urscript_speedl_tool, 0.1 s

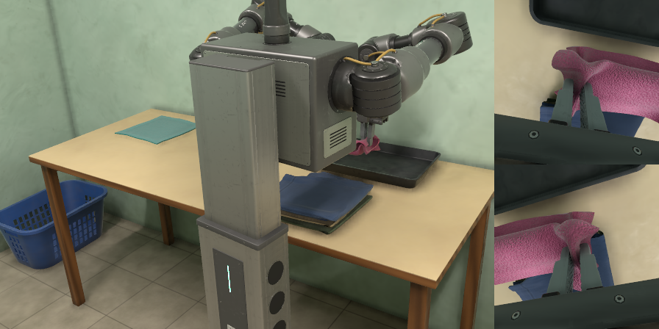R 341 625 1588, -4 100 2, 78 4 -62, 10. L 212 624 1691, 1 100 0, 78 -1 -63, 11. Base. Camera 797, -2 39 92, 100 6 0

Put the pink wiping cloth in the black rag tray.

speedl(in_tool([0.000, 0.000, 0.000, 0.00, 0.00, 0.00]), a=5) # right
rq_move(243) # right
speedl(in_tool([0.000, 0.000, 0.000, 0.00, 0.00, 0.00]), a=5) # left
rq_move(240) # left
set_base([0.029, 0.000, 0.26])
